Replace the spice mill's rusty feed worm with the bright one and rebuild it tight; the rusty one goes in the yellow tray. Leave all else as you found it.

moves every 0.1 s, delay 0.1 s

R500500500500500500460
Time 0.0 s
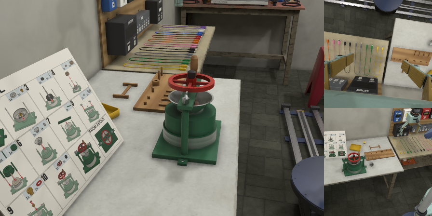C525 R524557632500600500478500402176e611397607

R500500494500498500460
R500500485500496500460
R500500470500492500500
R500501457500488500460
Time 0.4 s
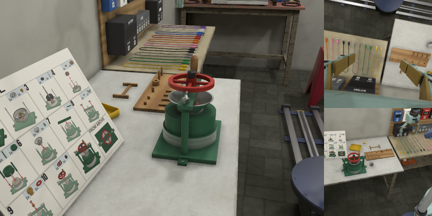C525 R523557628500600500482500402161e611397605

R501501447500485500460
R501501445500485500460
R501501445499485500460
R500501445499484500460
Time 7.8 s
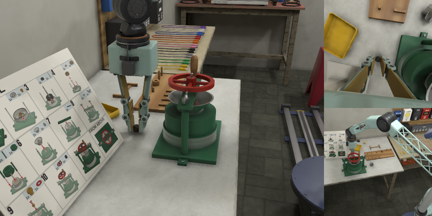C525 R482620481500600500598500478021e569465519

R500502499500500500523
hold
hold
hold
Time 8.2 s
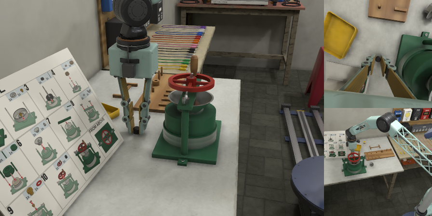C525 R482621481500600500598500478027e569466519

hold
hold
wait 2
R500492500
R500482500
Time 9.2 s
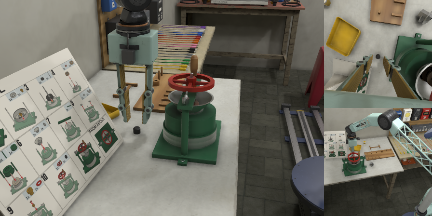C525 R482610481499600499598500478044e572460520

R500457499
R501450499500500499540
R501446500500500499540
R501447500501500499540
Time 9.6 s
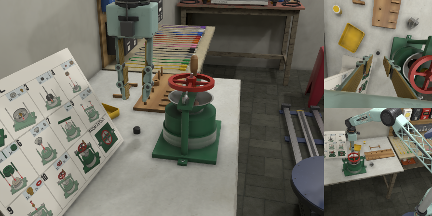C525 R483591481499600499598501478050e576449522

R503452499501500499540
R507459498500500499540
R515471496500500499540
R523482494500500499540
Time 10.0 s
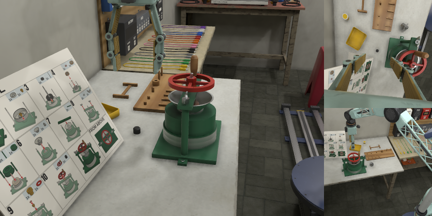C525 R484572480499600499598501478107e582438524

R536489490501500499532
R545490488
R552493486
R552497486
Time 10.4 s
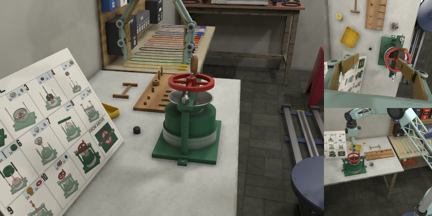C525 R500567476499600499598501478146e592427522

R549503487
R543508488
R527519492
R512527497
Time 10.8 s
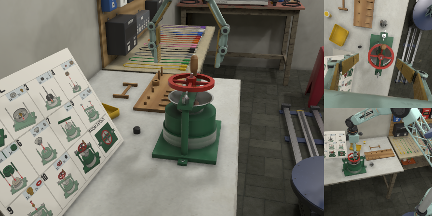C525 R520570470498600500598502478146e604416518

R502527500
R500521500
R500511500
R500507500
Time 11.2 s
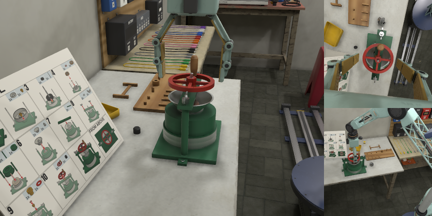C525 R521579470500600500598500478146e600421516

R500503500
hold
hold
R500499500500500500464
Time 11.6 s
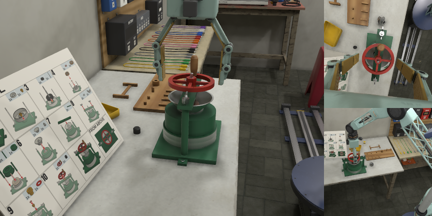C525 R521580470500600500598500478146e600421516

hold
R500500500
hold
hold
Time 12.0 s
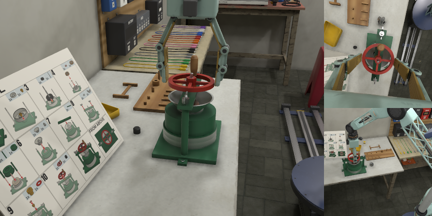C525 R521580470500600500598500478124e600421516

hold
hold
hold
R500492500
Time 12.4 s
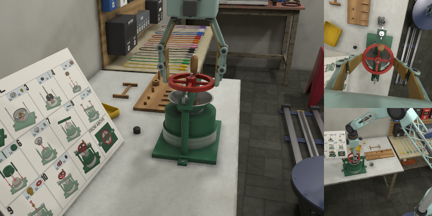C525 R521580470500600500598500478123e600421516

R500484500
R500475500
R500473500
R500472498500500500500
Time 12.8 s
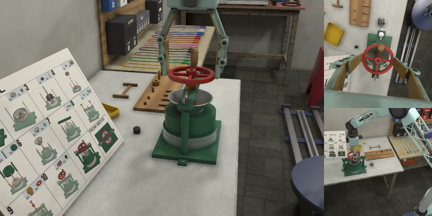C525 R521572470500600500598500478123e603417518

R499472494
R497484481
R496496467
R494506454
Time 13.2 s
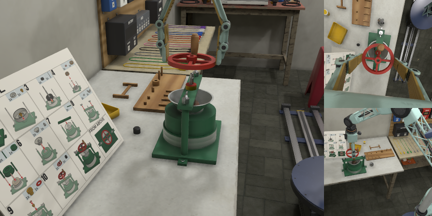C525 R520564465500600499598500478123e605415518

R493509449
R493510447
R493512447
R493513447
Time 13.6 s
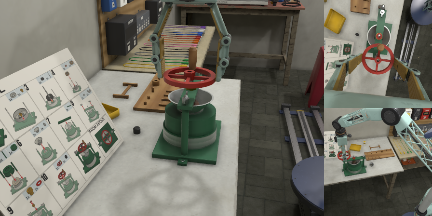C525 R517569441501600501598499478123e601430501

R493515448
R494523452
R495531457
R495541465
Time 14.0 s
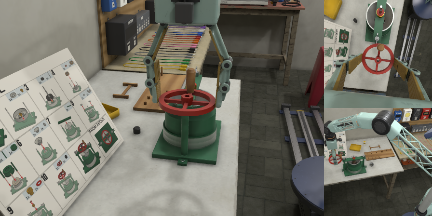C525 R515576423501600501598499478123e598443492

R496546471
R496548475
R497548478
R498548485
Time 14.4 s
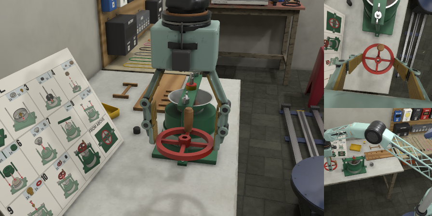C525 R513595411501600501598499478123e595461482

R498547491
R499544497
R499539500
R500530501
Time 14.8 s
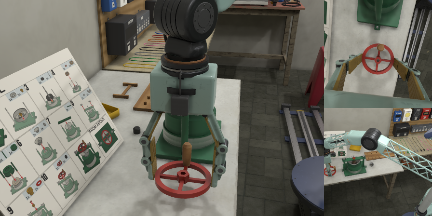C525 R512616407501600500598499478123e591478476

R500520501
R500511501
R500505500
R500502500
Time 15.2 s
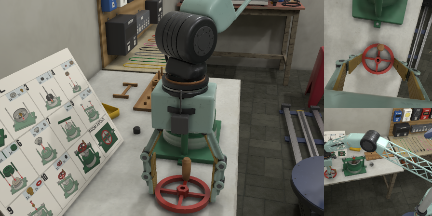C525 R512622408500600500598500478123e590481476

R500503500500500500523
hold
hold
hold
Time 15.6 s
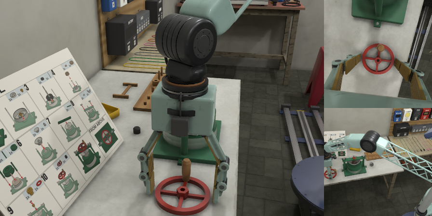C525 R512623408500600500598500478142e590482476

hold
hold
R500491500
R500482500
R500473500
